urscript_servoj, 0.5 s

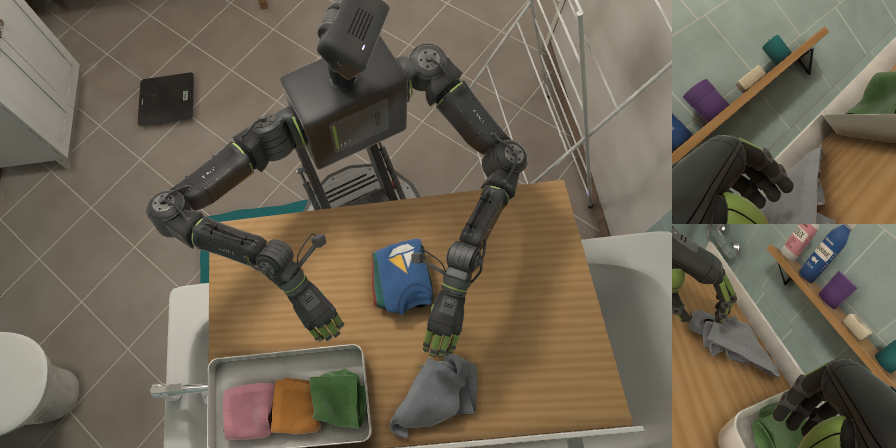R joints 118 71 -107 115 75 -53 36, 512 -281 1025, 19 5 -98, 95 25 20, 31, tips 15 24 124, 21 69 125, 4 70 125, -13 70 122, -27 71 109. L joints 74 16 -73 74 55 -34 18, 645 -80 945, 33 -33 -89, -63 62 -46, 40, tips 15 -19 124, 21 -74 125, 4 -75 125, -12 -75 121, -28 -77 109. Torso joints 360. Base. Camera 805 -252 2248, -38 6 -92, 41 90 -11
servoj([2.0512, 1.2444, -1.8656, 2.0074, 1.3098, -0.9228, 0.6365]) # right
rq_move(174) # right
set_thumb([0.015, 0.024, 0.124]) # right
set_index([0.021, 0.069, 0.125]) # right
set_middle([0.004, 0.070, 0.125]) # right
set_ring([-0.013, 0.070, 0.122]) # right
set_little([-0.027, 0.071, 0.109]) # right
servoj([1.2903, 0.2766, -1.2654, 1.2931, 0.9683, -0.6010, 0.3093]) # left
rq_move(148) # left
set_thumb([0.015, -0.019, 0.124]) # left
set_index([0.021, -0.074, 0.125]) # left
set_middle([0.004, -0.075, 0.125]) # left
set_ring([-0.012, -0.075, 0.121]) # left
set_little([-0.028, -0.077, 0.109]) # left
set_torso([0.360])
set_base([0.000, 0.000, 0.0000])

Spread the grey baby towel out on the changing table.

servoj([2.0488, 1.2446, -1.8671, 2.0085, 1.3059, -0.9202, 0.6389]) # right
rq_move(173) # right
set_thumb([0.015, 0.023, 0.124]) # right
servoj([1.0882, 0.1821, -1.1531, 1.2928, 0.3154, -0.6170, 0.7496]) # left
rq_move(147) # left
set_index([0.021, -0.075, 0.125]) # left
set_little([-0.027, -0.077, 0.109]) # left
set_torso([0.361])
set_base([0.000, 0.000, -0.0001])
